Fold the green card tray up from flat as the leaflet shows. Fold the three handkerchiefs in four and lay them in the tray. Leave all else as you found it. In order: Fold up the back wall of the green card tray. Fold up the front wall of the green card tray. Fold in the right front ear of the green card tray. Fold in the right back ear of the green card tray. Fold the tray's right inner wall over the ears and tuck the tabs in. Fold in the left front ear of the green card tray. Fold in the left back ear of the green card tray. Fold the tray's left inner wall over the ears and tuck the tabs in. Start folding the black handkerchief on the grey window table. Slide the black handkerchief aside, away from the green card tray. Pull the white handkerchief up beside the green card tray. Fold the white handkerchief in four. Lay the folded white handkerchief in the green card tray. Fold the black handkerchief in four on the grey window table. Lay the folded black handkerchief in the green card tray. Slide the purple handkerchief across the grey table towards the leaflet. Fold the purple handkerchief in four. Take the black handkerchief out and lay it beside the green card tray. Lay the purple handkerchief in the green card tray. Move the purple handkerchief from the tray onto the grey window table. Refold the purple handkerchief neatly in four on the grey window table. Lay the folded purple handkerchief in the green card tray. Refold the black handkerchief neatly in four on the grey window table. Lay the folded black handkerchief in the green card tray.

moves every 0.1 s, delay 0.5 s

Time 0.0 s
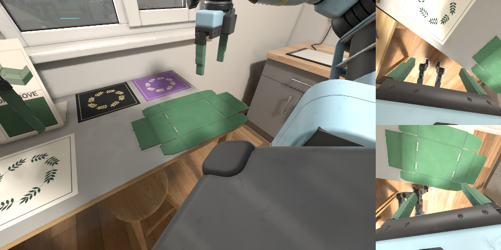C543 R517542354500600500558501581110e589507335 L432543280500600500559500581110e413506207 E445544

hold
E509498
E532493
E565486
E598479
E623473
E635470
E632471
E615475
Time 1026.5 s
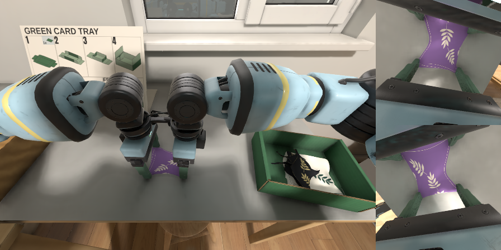C545 R498593303496600500510501600086e576537295 L475594304507600499492500400090e396545287 E500546

R504518501 L496518500497500502508
R503516501 L497516501
R503515501 L497515501
R503513501 L497513500
R503512501 L497512500
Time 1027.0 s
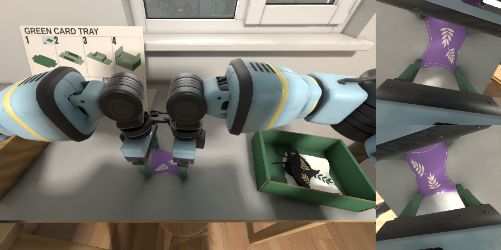C545 R498593303497600500510501600086e576537295 L475594304506600500492500400081e396544287 E500546

R503510501 L497511500
R503509501499499498503 L497509500
R503507501 L497507500
R502504501 L498505500
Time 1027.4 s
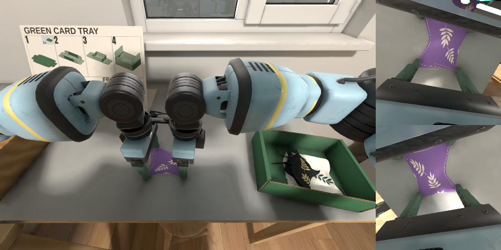C545 R498593303498600499510501600083e575537295 L474594304505600500491500400089e396544287 E500546

R502500500 L498501500
R501495500499500499497 L498496500
R501489500500500500500 L498490500498499499500
R504483500500500503500 L496483500499499497500
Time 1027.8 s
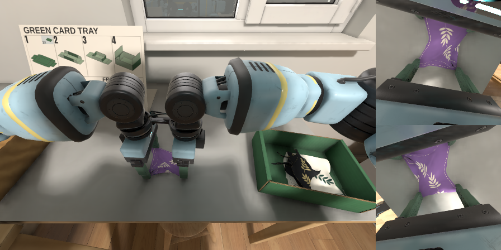C545 R498593303498600499509501600083e575537295 L474593304505600500491500400089e396544287 E500546

R507481500500500505500 L494480500499500495500
R505488501500500504500 L495487499
hold
R500500500 L500501500500500500500
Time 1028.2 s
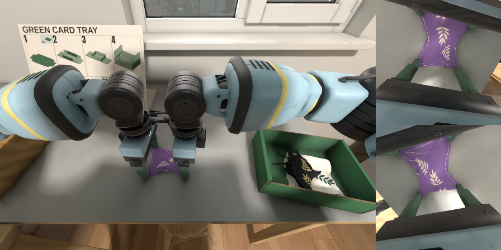C546 R499592302500600498509502600085e575536294 L474592303504600498491498400089e396543286 E500546

R500501500500500500503
hold
hold
R501501499
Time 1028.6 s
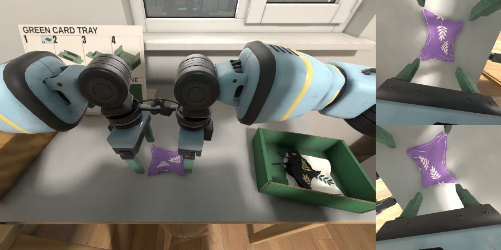C546 R501585303494600499509502600082e580534293 L472585303509599497491497400089e393541284 E500546

hold
L500501500
hold
hold
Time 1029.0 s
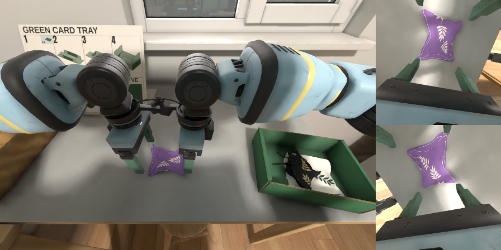C546 R501585303494600499509502600085e580534293 L472585303510599497491498400089e393541284 E500546

hold
R497501500500500502494 L503502501500499498493
R493502500500499505482 L507503502500498495478
R489504500501497508500 L511504503501497493500
R486505500501496510484 L514505504501496491478
R485505500500497511500 L515506504500496490500
R485505501500497511494 L514505504501496490491
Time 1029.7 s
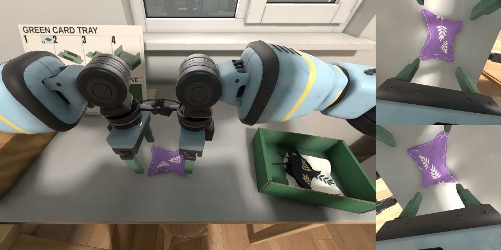C546 R501585302494600499509502600085e580534293 L472586303509599497491497400089e393542284 E500546

R488504501501497509500 L512504503501497492500
R491503500501498507500 L509503502500498495500
L505502501500499497500
hold
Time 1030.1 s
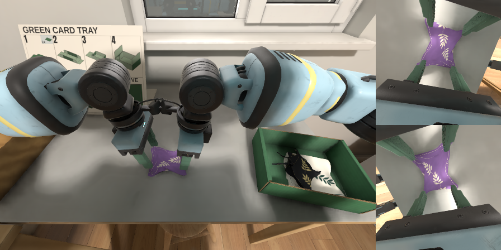C546 R496586302483599499505501600055e582537293 L476587304519598498495499400053e392545284 E500546

L500500500
R500500500
hold
hold
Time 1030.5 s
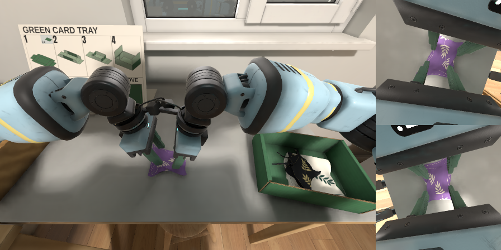C546 R491588303470595499501501600049e584542293 L482589305531595499500499400044e392548283 E500546

hold
R500499500
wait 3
R500504500 L500504500
R500508500e502501500 L500508500
R500509500 L500509500e499501500
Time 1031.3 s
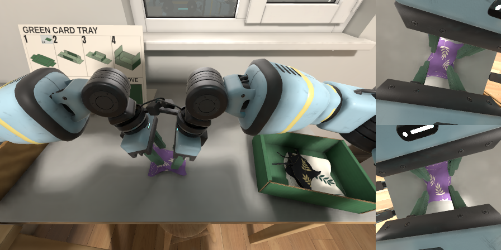C546 R491588303470595499501501600049e584542293 L482589305532595500500499400044e391549283 E500546

R500507500 L500507500
hold
L500501500
hold
hold
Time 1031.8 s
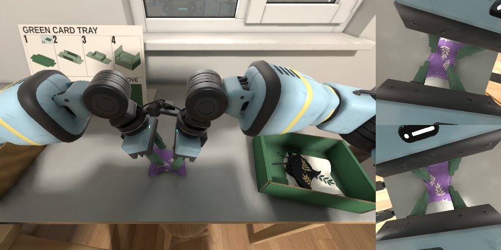C546 R491589303470595499501501600049e584542293 L482591305532595500500500400044e391550283 E500546

R500502500 L500502500
R500505500 L500505500
R500507500 L500508500
R500508500 L499511500
R500510500 L499513500
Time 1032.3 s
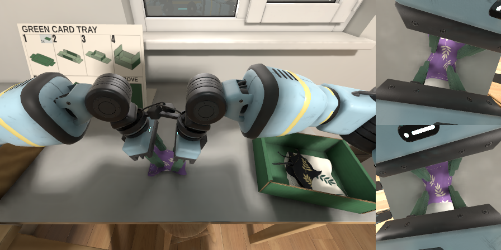C546 R491590303470595499501501600049e584543293 L482592305532595500500499400044e391549283 E500546

R500513500 L500514500
R500514500 L500515500
R500515500 L499516500
hold
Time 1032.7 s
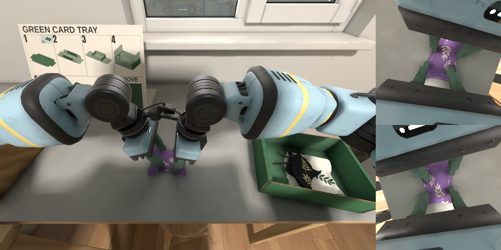C546 R491591303469595499501501600049e584544293 L482592306532595500500500400044e391549283 E500546

hold
R500516500
R500517500499500499500 L500517500
L500518500498500501500
R500518500499500499500
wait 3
